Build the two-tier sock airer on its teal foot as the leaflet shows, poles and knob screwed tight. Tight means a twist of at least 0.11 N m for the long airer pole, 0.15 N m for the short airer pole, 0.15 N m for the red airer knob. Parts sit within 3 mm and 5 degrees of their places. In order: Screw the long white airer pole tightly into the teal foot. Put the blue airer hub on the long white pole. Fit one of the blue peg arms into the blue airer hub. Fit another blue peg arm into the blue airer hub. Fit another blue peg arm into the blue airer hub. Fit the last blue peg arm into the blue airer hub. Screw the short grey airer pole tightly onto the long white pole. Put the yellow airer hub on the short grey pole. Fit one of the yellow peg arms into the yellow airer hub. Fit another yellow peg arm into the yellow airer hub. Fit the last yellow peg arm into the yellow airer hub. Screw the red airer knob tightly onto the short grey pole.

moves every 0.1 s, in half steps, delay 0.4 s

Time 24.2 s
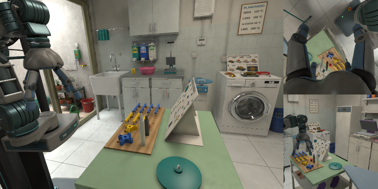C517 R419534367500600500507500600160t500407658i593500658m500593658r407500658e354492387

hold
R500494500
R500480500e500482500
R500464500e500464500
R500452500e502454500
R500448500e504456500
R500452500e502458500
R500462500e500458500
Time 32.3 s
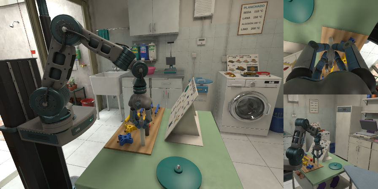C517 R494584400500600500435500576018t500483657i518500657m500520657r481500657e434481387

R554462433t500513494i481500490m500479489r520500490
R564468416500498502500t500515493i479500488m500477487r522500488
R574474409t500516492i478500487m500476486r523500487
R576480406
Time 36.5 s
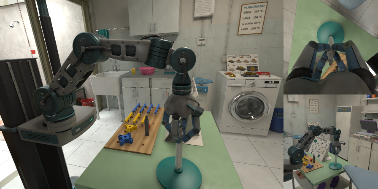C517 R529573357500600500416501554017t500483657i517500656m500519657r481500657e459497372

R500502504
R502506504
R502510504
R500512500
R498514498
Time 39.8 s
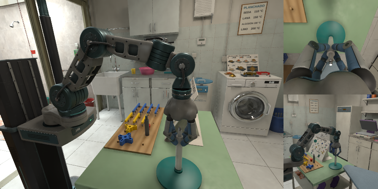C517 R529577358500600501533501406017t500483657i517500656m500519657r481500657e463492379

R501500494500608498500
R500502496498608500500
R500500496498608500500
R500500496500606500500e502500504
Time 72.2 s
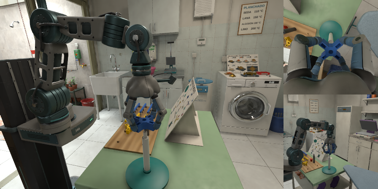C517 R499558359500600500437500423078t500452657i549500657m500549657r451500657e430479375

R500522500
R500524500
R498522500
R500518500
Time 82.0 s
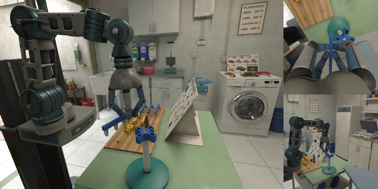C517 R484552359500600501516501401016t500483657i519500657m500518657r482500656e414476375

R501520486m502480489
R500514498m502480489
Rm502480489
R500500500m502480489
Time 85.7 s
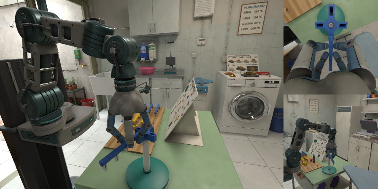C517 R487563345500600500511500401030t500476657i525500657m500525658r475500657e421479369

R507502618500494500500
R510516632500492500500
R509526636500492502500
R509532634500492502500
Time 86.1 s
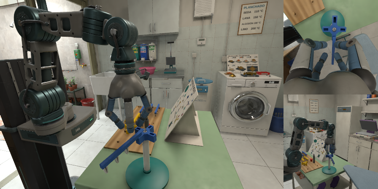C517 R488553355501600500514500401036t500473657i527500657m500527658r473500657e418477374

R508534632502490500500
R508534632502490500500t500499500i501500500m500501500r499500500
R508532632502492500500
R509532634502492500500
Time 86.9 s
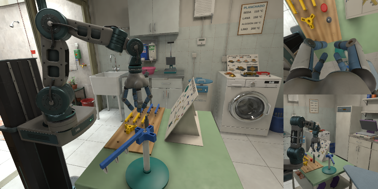C517 R491564410500600500525500403037t500472657i528500657m500528658r472500657e427476390

R508532632502492500500
R508534632502490500500
R509534634502490500500
R509534634502492498500t500499500i501500500m500501500r499500500
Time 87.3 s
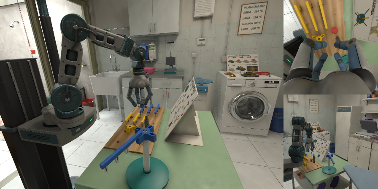C517 R493571439500600499531499405037t500472657i528500657m500528658r472500657e438479405

R508534630502492498500
R510534626502492498500
R509534616500492500500
R508534604500492500500
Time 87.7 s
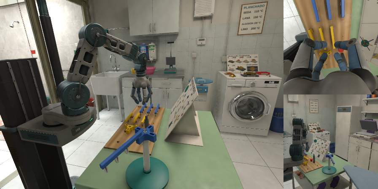C517 R495579467500600500538500407037t500472657i528500657m500528658r472500657e449485424

R508534588502490498500e521544568
R507534574502492498500i501500500
R505532556502492498500
R504532542
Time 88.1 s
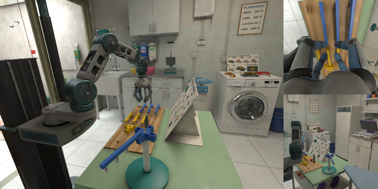C517 R496586493499600499543500410039t500471657i529500657m500529658r471500657e456494444

R504528524502496500500
R503522512
R502512504
hold
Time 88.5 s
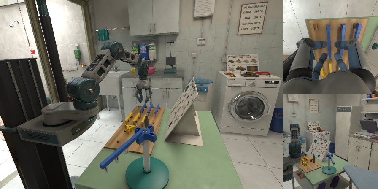C517 R497593508500600499548499413039t500471657i530500657m500529658r471500657e458501455

hold
R500500498
hold
hold
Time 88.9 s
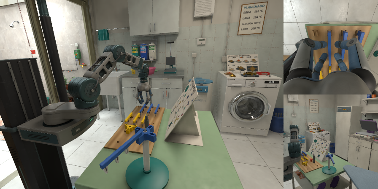C517 R498597511500600500549500413039t500471657i530500657m500529658r471500657e459503457

R496512498
R494526499500498500500
R494532501
R498530500
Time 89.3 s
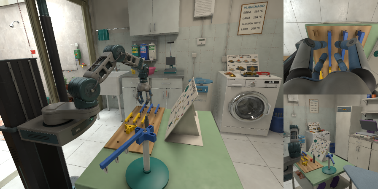C517 R498597511500600500549500413039t500471657i530500657m500529658r471500657e459503457

R500524500
R500516498t500506500i495500500m500494500r505500500
R500508500t500512500i489500500m500488500r511500500
R500504500t500512500i489500500m500488500r511500500
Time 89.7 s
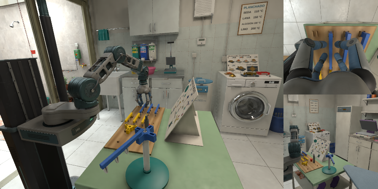C517 R497603511500600500550500414039t500471657i530500657m500529658r471500657e460505458

Ri489500500r511500500
Rt500500499i498500500m500499499r505500500
Rt500505497i494500496m500491495r506500496
Rt500511494i486500492m500483491r514500492
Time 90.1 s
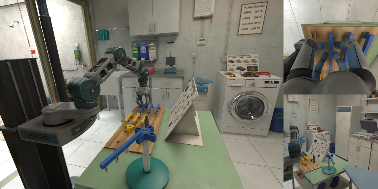C517 R497606511500600500550500414021t500480658i522500657m500521658r479500657e460506458

Rt500515493i479500488m500477488r520500488
Rr519500489
Ri481500490m500479489
hold
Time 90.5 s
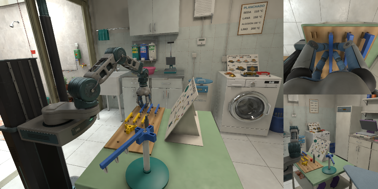C517 R497606511500600500550500414018t500482657i520500657m500519657r481500657e460506458

hold
R500480498
R500460496498496500500
R502440480498488500500
R504432457500476500500
R505428425500460500500
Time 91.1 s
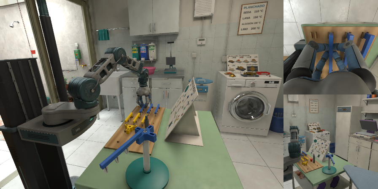C517 R497606511500600500550500414016t500483657i519500656m500518657r482500656e460506458

R505432401500446500500
R507440385498438502500
R508448377498436502500
R510454374498434502500e475470402
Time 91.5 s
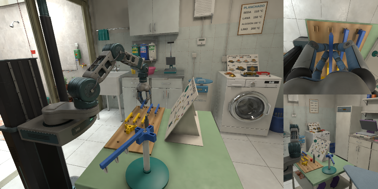C517 R497593504501600500561500421016t500483657i519500656m500518657r482500656e457497449

R508458373498434500500
R508460371498434500500
R510462372498434502500
R510462372498434502500
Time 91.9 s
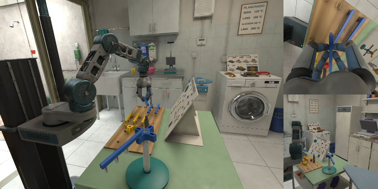C517 R499580480501600500589500455016t500483657i519500656m500518657r482500656e452488428

R510462370498434502500
R508460371498434500500
R508460373498434500500
R510460372498434500500
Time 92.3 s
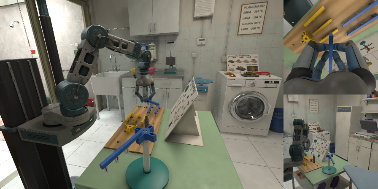C517 R501572453501600500600499503016t500483657i519500656m500518657r482500656e445483410

R510460372498434502500
R510462374498434502500
R511464378498434500500
R510470389498434500500
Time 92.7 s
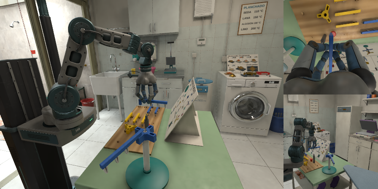C517 R503564426501600500587499549016t500483657i519500656m500518657r482500656e438480396

R506476399500434500500
R506484411500432500500
R507490423498434500500
R506500437498442498500
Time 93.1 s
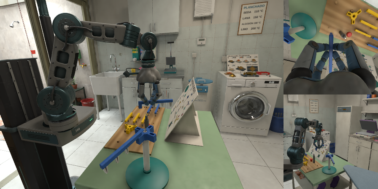C517 R505556399500600500554500584016t500483657i519500656m500518657r482500656e434479386

R503510451498450500500
R501516470498466500500
R501518488500480500500
R502514498500490498500
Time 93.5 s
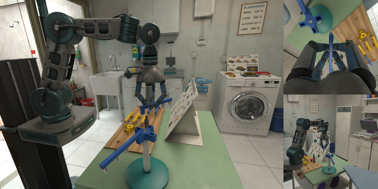C517 R506552381500600500509500600016t500483657i519500656m500518657r482500656e435481380

hold
hold
hold
hold
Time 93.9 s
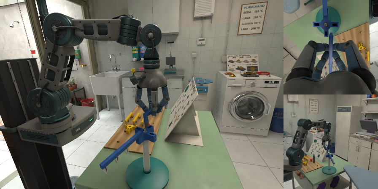C517 R507556375500600500486500599016t500483657i519500656m500518657r482500656e435481379

R507502493500502502500
R515504489500504502500
R517508486e517514490
R511508491
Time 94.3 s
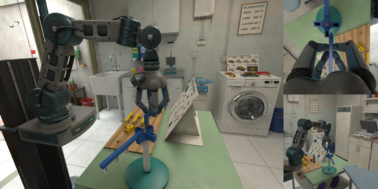C517 R507556375500600500485500599016t500483657i519500656m500518657r482500656e435481379

R503508494
R502506500
R502508500
R500512500
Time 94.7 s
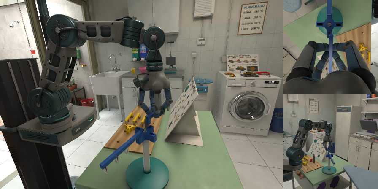C517 R510557373499600500487500599016t500483657i519500656m500518657r482500656e439484378

R500518500
R500522502t500512495
R500524500
R500520500
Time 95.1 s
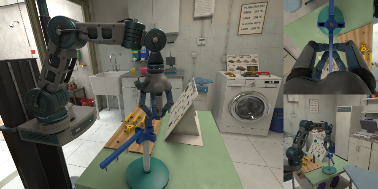C517 R510559373500600500487500599016t500483657i519500656m500518657r482500656e439484377

R500514500
R500508500
hold
hold
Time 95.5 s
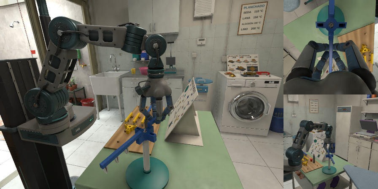C517 R510564373499600500487500599016t500483657i519500656m500518657r482500656e440485377

R500502500t500509496i486500493m501484492r514500493
R500504500t500503499i495500498m500495498r505500498
R500502500t500499500i501500500m500501500r499500500
R500496498t500497500i503500500m500503500r497500500
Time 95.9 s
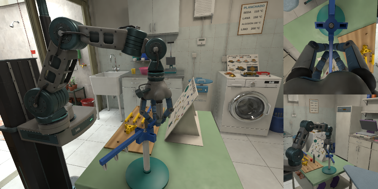C517 R510565373500600500487500599016t500483657i519500656m500518657r482500656e440485377

R500482498t500495500i505500500m500505500r495500500
R500466502502502500500t500491500i509500500m500508500r492500500
R499450514500508500500t500491500i509500500m500508500r491500500
R501446530500516500500t500495500i505500500m500505500r495500500
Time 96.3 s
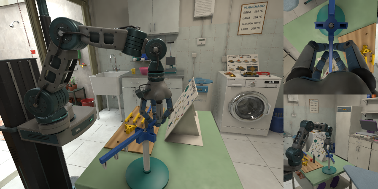C517 R510565373499600500487500599021t500481657i521500657m500521658r480500657e440485377

R500462562500532500500i500500501m500501500
R501484592500548500500r501500501
R501506616500558500500
R502522628500564500500
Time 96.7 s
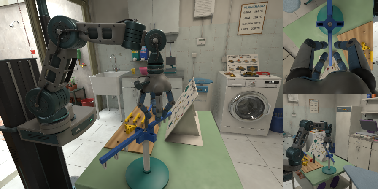C517 R510556376500600500493500600037t500472657i529500657m500528658r472500657e438483379

R500534631500566502500
R501538633500568502500m500501500
R500540631502568500500r499500500
R500540631502568500500i501500500
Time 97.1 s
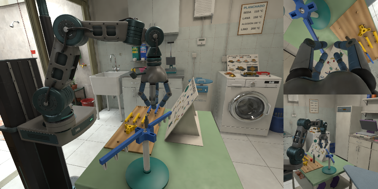C517 R510556399500600500533500594036t500472657i528500658m500527658r473500658e439481388

R498542629500566500500e534518561
R500542631500566500500
R500542631502568500500
R500540631502568498500t500499500
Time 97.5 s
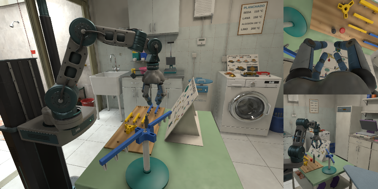C517 R510564427499600500574500567037t500472657i528500658m500528658r472500658e446482400

R502540630502568498500
R500540629502568500500
R502542628502568500500
R502542624500568498500i501500500m500501500r499500500
